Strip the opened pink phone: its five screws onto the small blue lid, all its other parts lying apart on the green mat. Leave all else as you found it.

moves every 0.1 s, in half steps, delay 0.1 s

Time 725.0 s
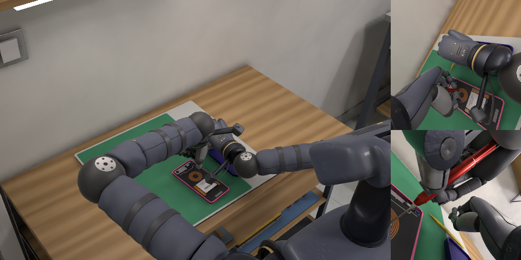C541 R511736520475564573448428545000t535565602i521542564m505540564r490538559l478538555e617710477 L507734483500598482517482403000t517464606i518443608m506455563r489457556l478458551e458666408

L498504499498468499500e513490513
L500504497498468499500
L500504497499468502500
L501504498499468502500
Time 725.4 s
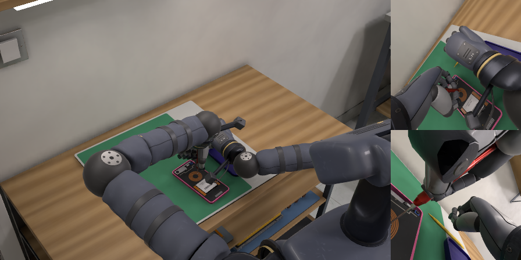C541 R511736520475564573448428545000t535565602i521542564m505540564r490538559l478538555e617710477 L507734483505598482539481410000t517464606i518443608m506455563r489457556l478458551e460664410

L501504498500468500500
L500504497500468500500
L500504497499468502500
L501504498497468500500
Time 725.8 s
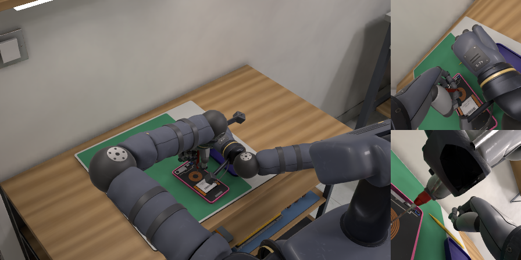C541 R511736520475564573448428545000t535565602i521542564m505540564r490538559l478538555e617710477 L507734483508598484560482422000t517464606i518443608m506455563r489457556l478458551e463664413

L501504498498468499500
L501504498500468500500
L501504498500468500500e515494513
L501504498497468500500
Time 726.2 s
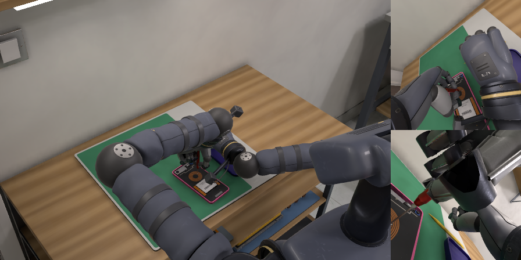C541 R511736520475564573448428545000t535565602i521542564m505540564r490538559l478538555e617710477 L507734483512598486576482438000t517464606i519443608m506455563r489457556l478458551e466664416

L501504498497468500500
L501504498500468500500
L501504498500470500500
L501504498498470499500
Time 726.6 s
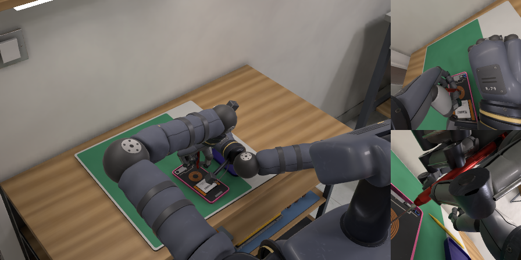C541 R511736520475564573448428545000t535565602i521542564m505540564r490538559l478538555e617710477 L507734483515598489589482458000t517464606i519443608m506455563r489457556l478458551e469664418

L501504498498468499500
L501504498499468502500
L501504498499468502500
L501504498500468500500
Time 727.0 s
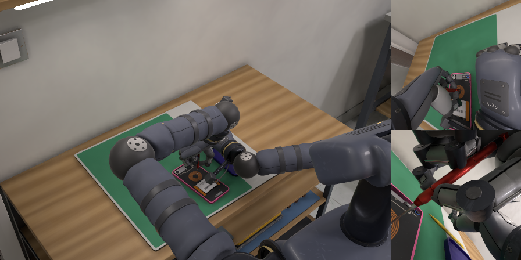C541 R511736520475564573448428545000t535565602i521542564m505540564r490538559l478538555e617710477 L508734483517598493596482480000t517464606i519443608m506455563r489457556l478458551e472665421

L501504498498468499500e517502514
L501504498498468499500
L501504498500468500500
L503504500500468500500
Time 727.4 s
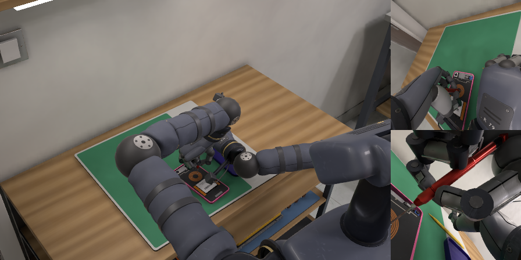C541 R512736520475564573448428545000t535565602i521542564m505540564r490538559l478538555e617710477 L508734483519598498598481503000t517464606i519443608m506455563r489457556l478458551e474665423

L503504500497470500500
L501504498498476499500
L501504498500482500500
hold
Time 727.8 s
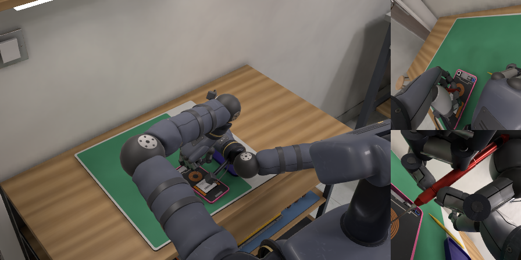C541 R512736520475564573448428545000t535565602i521542564m505540564r490538559l478538555e617710477 L508734483519598501596481523000t517464606i519443608m506455563r489457556l478458551e476667425

hold
L502504501498500499500
hold
hold
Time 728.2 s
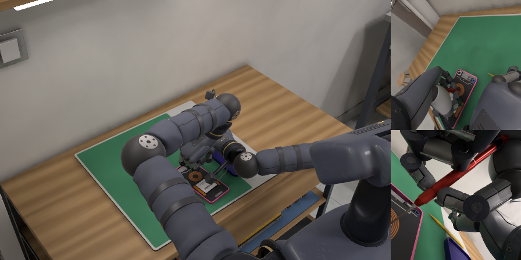C541 R512736520475564573448428545000t535565602i521542564m505540564r490538559l478538555e617710477 L508734483519598502595481525000t517464606i519443608m506455563r489457556l478458551e477667425

hold
L501500498
L501496498500502500500
L500494500500514500500t500493497i501505498
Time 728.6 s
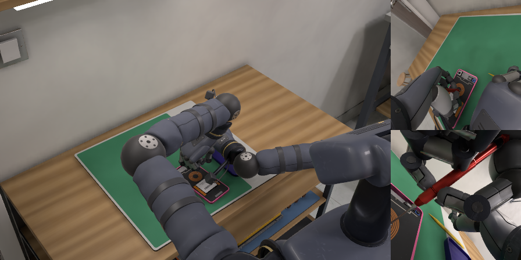C541 R511736520475564573448428545000t535565602i521542564m505540564r490538559l478538555e617710477 L508734483519598501595481525000t517464606i519443608m506455563r489457556l478458551e477667425

L499492502500532500500t500494497i501504498
L499494502500552500500e483482483
L499496502500570500500t500494497
L499498502500586500500
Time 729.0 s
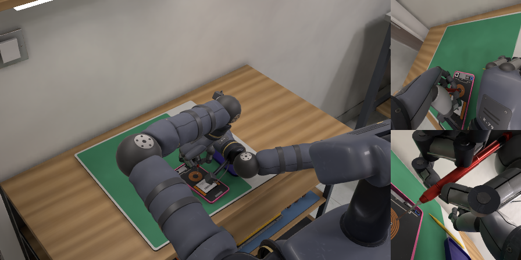C541 R511736520475564573448428545000t535565602i521542564m505540564r490538559l478538555e617710477 L508733483519598496598481496000t517464607i519443608m506455563r489457556l478458551e475665423

L499498502500594500500e461488465
L499498502500596500500
L499498502500598500500t501493496i501505497
L502500501500598500500t501492496i501506497e458508460
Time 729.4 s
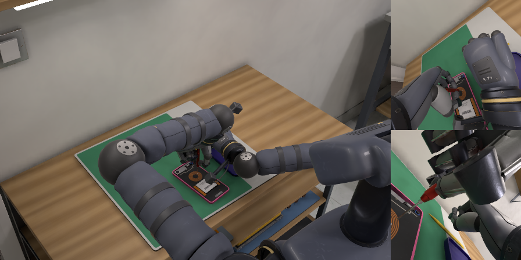C541 R511736520475564573448428545000t535565602i521542564m505540564r490538559l478538555e617710477 L507732483511598484572481433000t517464607i519443608m506455563r489457556l478458551e467663417

L502500501500598500500
L500500500500598500500t500492496e465512463
L500500500500598500500
L502500501500596500500
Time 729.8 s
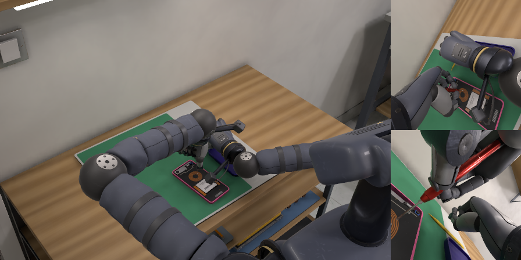C541 R511736520475564573448428545000t535565602i521542564m505540564r490538559l478538555e617710477 L507732483497598481508481402000t518464607i519443608m506455563r489457556l478458551e459665408

L502500501500594500500
L500500500500594500500
L500500500500594500500e501526506
L500502500500596500500
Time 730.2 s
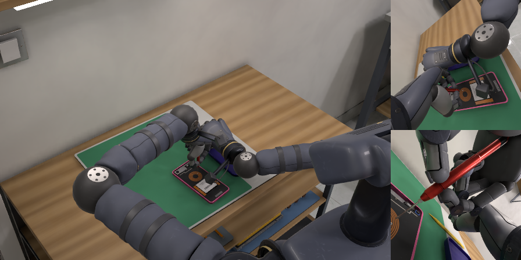C541 R511736520475564573448428545000t535565602i521542564m505540564r490538559l478538555e617710477 L507732483485598487442481421000t518464607i519443608m506455563r489457556l478458551e455671405

L503502500500598500500
L503502500500590500500
L501502498500578500500e524518530
L501502498500558500500
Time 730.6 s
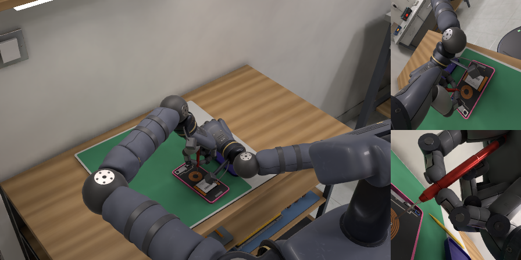C541 R511736520475564573448428545000t535565602i521542564m505540564r490538559l478538555e617710477 L507733484480598499405481475000t518464607i519443608m506455563r489457556l478458551e458678410

L501502498500538500500
L500502500500520500500
L500502500500504500500
L500500500500494500500
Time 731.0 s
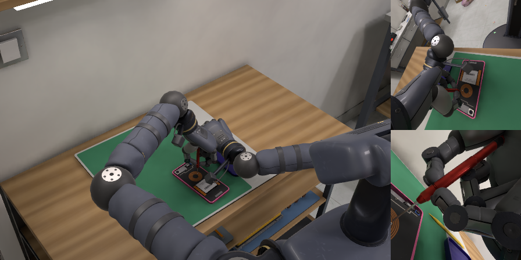C541 R511736520475564573448428545000t535565602i521542564m505540564r490538559l478538555e617710477 L507733484481598504402481499000t518464607i519443608m506455563r489457556l478458551e462680414

L498500499500490500500
L500500500500488500500
L500502500500486500500
L500502500500486500500
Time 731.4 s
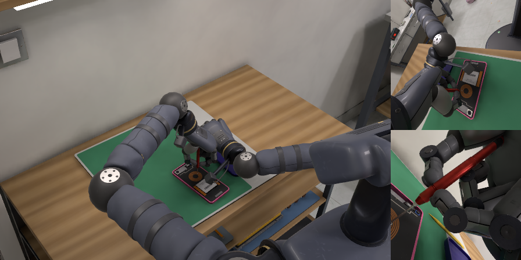C541 R511736520475564573448428545000t535565602i521542564m505540564r490538559l478538555e617710477 L507733484481598502402481492000t518464607i519443608m506455563r489457556l478458551e461680413

L500500500500488500500e497490495
L500500500500488500500
L500502500500490500500
L500502500500494500500
